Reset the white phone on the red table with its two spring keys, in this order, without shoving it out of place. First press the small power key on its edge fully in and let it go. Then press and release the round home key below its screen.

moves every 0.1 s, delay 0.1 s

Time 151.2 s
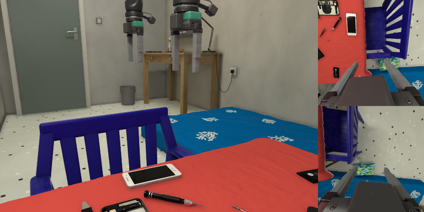C513 R474510486500600500450500587080e490406526 L515514411500600500450500586080e537410448

hold
B505499500
B518498500
B532496500
B538495500
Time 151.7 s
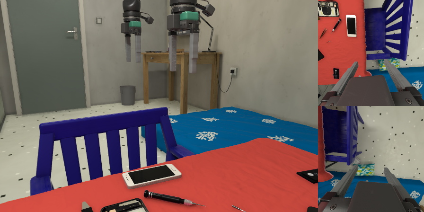C513 R468511483500600500450500587080e484406524 L509514408500600500450500586080e531410446

B532496499
B517498499
hold
hold
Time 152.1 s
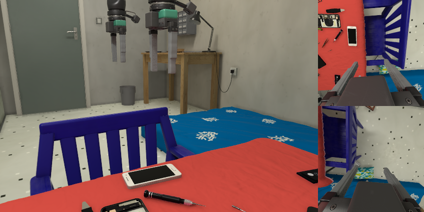C513 R459510480500600500450500587080e475406520 L500514404500600500450500587080e522410442

hold
hold
hold
L497497491498501504492
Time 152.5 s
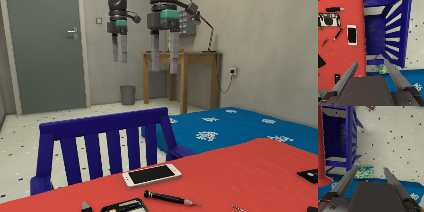C513 R460510480500600500450500587080e476406520 L501514405500600500450500587080e523410442

L494495482496502509500
L490491472493502514500
L488487466491503517500
L486483461490503519500
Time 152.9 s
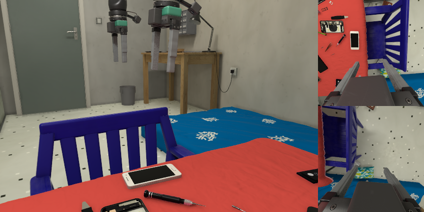C513 R460510480500600500450500587080e476406520 L498512398488599494452499588072e526411442

L486479460489504520500
L486474459489504520500
L486469459489503520500
L486464459490503520500
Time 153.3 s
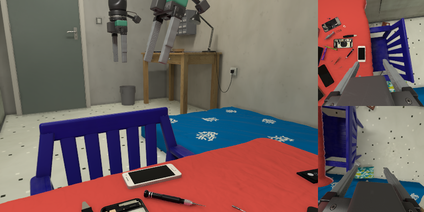C513 R460510480500600500450500587080e476406520 L493504385466593485456499590072e530411441

L486460459490503521500
L487456460489504521500
L487453461489504520500
L489456466491503517500
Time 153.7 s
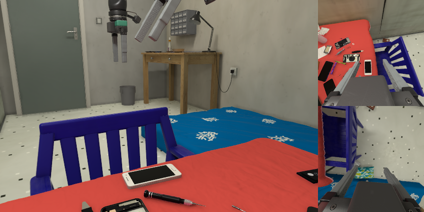C513 R460510480500600500450500587080e476406520 L489491372445581477460499592072e534410437

L491462471493502515500
L494474481495502510500
hold
hold
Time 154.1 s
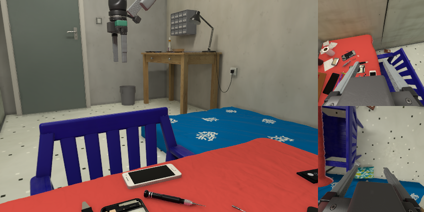C513 R460510480500600500450500587080e476406520 L486481365435571473462500593072e536408433

hold
hold
hold
R500502500e500502500 L500502500
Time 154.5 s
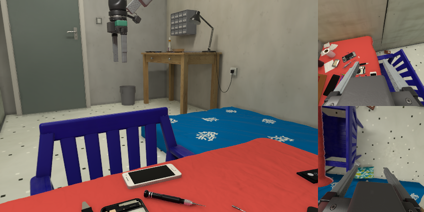C513 R460510480500600500450500587080e476406520 L486481365435571473462500593072e536408433

R500505500e500506500 L500506500e500506501
R500510500e500511500 L500510500e500511501
R500516500e500516500 L500515500e500516501
R500521500e500521500 L500520500e500521501
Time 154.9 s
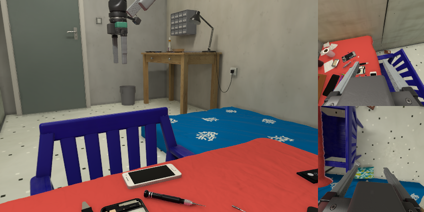C513 R460513480500600500450500587080e476409520 L486484365435571473462500593072e536410433

R500526500e499523497 L500526500e500525500
R500530499e496519489 L500530500e499526498
R500534499e494515484 L500534499e499525494
R500534499e495519487 L500534499e499526496
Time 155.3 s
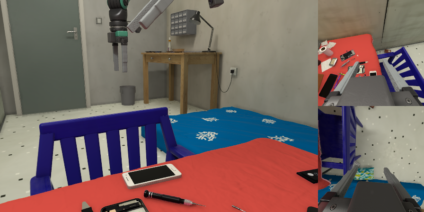C513 R460522480500600500450500587080e475415518 L486493365435571473462500593072e536418433

R500533500e497524493 L500533499e499528497
R500532500e499529498 L500532500e500530499
R499533500e500530500 L500533500e500530499
R499532499e500531500 L500532500e500530500
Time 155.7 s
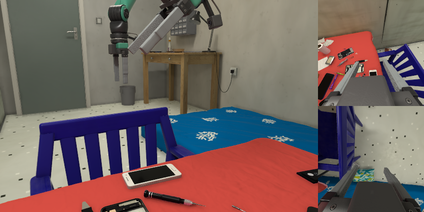C513 R460533480500600500450500587080e474423516 L486503365435571473462500593072e535427432

R500532499e500531500 L500531500e500531500
R500532499e500531500 L500531500e500531501
R500532499e500531500 L500531500e500531501
R500532500e500531500 L500531500e500531501
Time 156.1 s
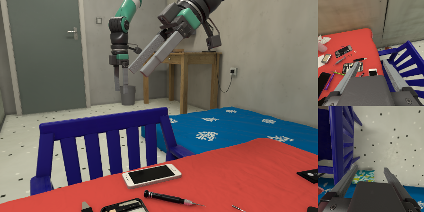C513 R460543480500600499450500587080e474433516 L486513365435571473462500593072e535437432

R500532500e500531500 L500531500e500531500
R500532499e500531501 L500532500e500530500
R499532499e500531501 L500532500e500530500
R499532499e500531501 L500532500e500530500
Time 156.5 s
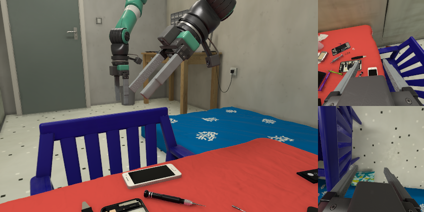C513 R460553480500600499450500587080e474443516 L486524365435571473462500593072e535447432

R499532499e500531500 L500531500e500531500
R500532499e500531500 L500531500e500531501
R500532499e500530500 L500530500e500531501
R500531499e500531500 L500530500e500532502
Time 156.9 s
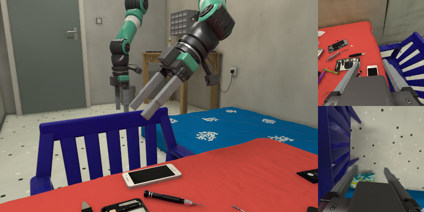C513 R460561480500600499450500587080e474451516 L486532365435571473462500593072e535455432

R500532499e500531500 L500531500e500531501
R500532500e500531501 L500531500e500531501
R500532500e500531501 L500531500e500531501
R500532500e500531501 L500531500e500531500
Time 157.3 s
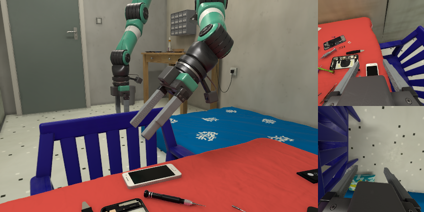C513 R460571480500600499450500587080e474461516 L486542365435571473462500593072e535465432

R500531499e500531500 L500531500e500531501
R500531499e500531500 L500531500e500531501
R500531499e500531501 L500530500e500531501
R499529499e502535505 L500528500e500533503
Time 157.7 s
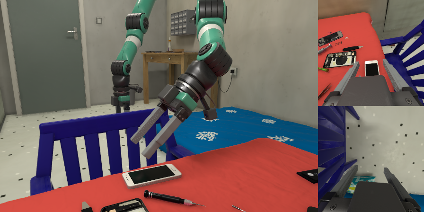C513 R460582480500600500450500587080e474473516 L486553365435571473462500593072e535477432

R499525500e506544517 L500525500e501534506
R500521500e506538516 L500521500e501528505
R500515501e504527511 L500515500e500520503
R500510501e502514504 L500510500e500511501
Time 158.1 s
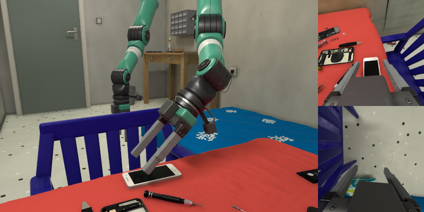C513 R460590480500600500450500587080e476485520 L486560365435571473462500593072e536487433

Re500505501
hold
hold
hold
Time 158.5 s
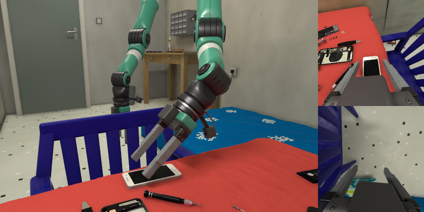C513 R460591480500600500450500587080e476487520 L486562365435571473462500593072e536488433

hold
L500504500501500498500
L499508500501499497500
L499511499502499496500
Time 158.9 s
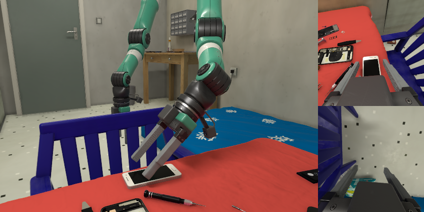C513 R460591480500600500450500587080e476487520 L486562365436572474462500593072e535487433

L499512499501500496500
L500511500501500497500
L500510500
hold
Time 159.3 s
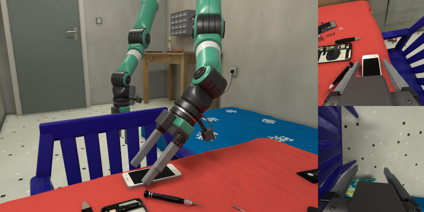C513 R460591480500600500450500587080e476487520 L486566364438574474462500592072e534485430

L500504500
hold
hold
hold
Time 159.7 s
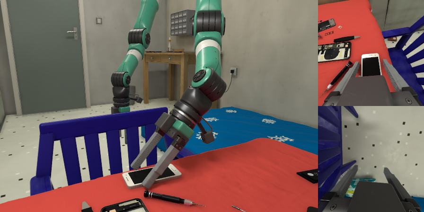C513 R460591480500600500450500587080e476487520 L486567365438574474462500592072e533483427

L500500500500500500460
L500500500500500500460
L500500500500500500460
L500500500500500500460
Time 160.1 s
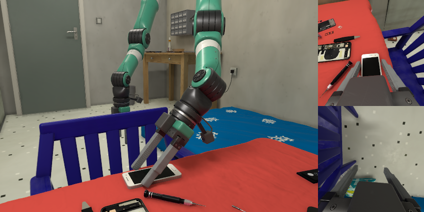C513 R460591480500600500450500587080e476487520 L486567365438574474462500592058e533483427

L500500500500500500490
L500500500500500500490
L500500500500500500490
hold
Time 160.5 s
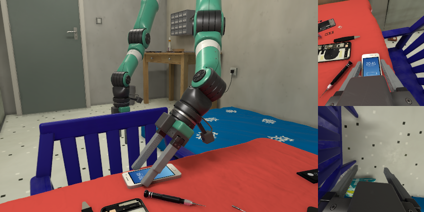C513 R460591480500600500450500587080e476487520 L486567365438574474462500592058e533483427

hold
hold
hold
L500501500500500500510
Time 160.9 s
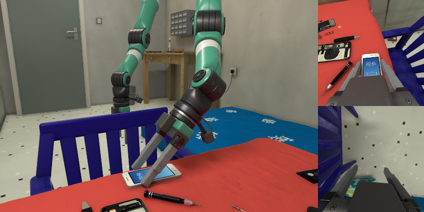C513 R460591480500600500450500587080e476487520 L486567365438574474462500592058e533483427

hold
hold
L500500500
L501497500
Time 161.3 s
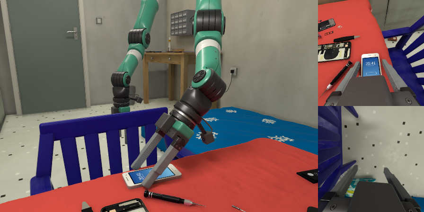C513 R460591480500600500450500587080e476487520 L486567365438574474462500592068e533483427

L503493501
L507489503500499500500
L512489505500496501500
L513491505499495501460
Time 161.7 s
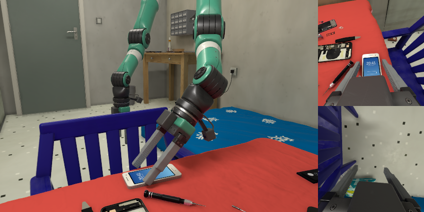C513 R460591480500600500450500587080e476487520 L488564365439574474461500592068e535488433

L509495504499496501460
L505497502500498500460
R500500499 L501499500500500500460
L500500500500500500460
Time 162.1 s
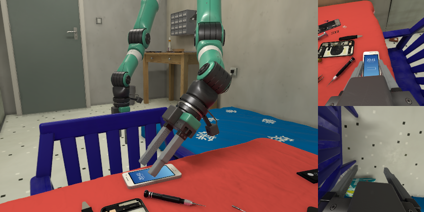C513 R460591480500600500450500587080e476487520 L490563366439574471458500591031e536491437

L500500500500500500469
hold
hold
hold
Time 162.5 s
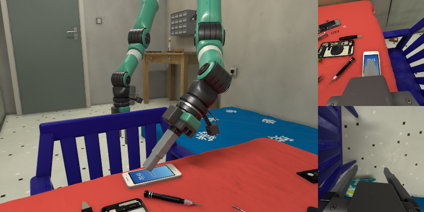C513 R460591480500600500450500587080e475486520 L490563366439574471458500591000e536491437

hold
L505500502499495503500
L511499504498489505500
L519500508497483505500
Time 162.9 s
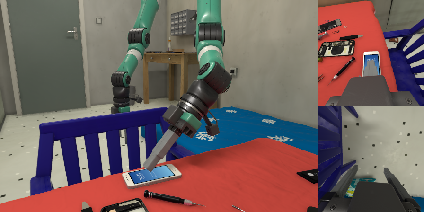C513 R460591480500600500450500587080e475486520 L491563366439572468454500589000e537492440

L524500510497480504500
L525500511498480503500
L525500510499482502500
L522501509499485501500
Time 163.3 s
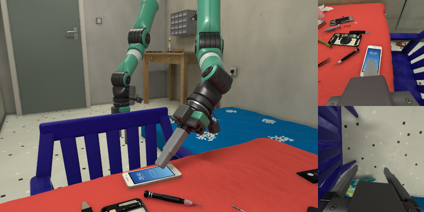C513 R460591480500600500450500587080e475486520 L499563369444569454436500577000e540498454

L518501507500488500500
L512501505500492500500
L507501503
L504501501500498500500
